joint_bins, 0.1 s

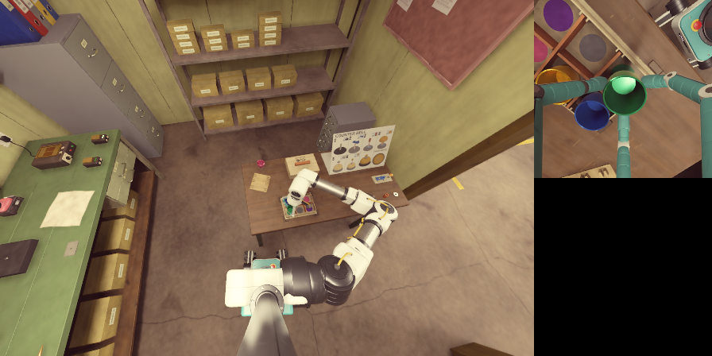R joints 60 53 -74 117 -110 91 128, 391 -165 901, 0 0 -100, -40 92 0, 44, tips 0 -27 199, 26 15 199, -25 15 199. Torso joints 434. Base. Camera 46 -11 1940, 47 -1 -88, -3 -100 0

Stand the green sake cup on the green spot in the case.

125 128 126 126 125 125 127 44 128 128 128 128 128 128 128 128 128 128 128 128 128
